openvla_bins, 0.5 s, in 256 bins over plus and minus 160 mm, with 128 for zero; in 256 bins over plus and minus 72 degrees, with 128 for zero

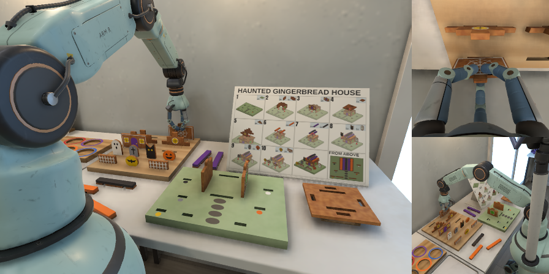R -113 -43 983, 5 90 43, -71 -27 65, 9, tips 0 -13 145, 10 4 145, -12 7 146. Base. Camera 373, -2 -94 -34

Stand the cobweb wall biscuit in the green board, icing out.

144 91 84 128 162 141 0 128 128 128 128 129 128 128 127 128 128 128 128
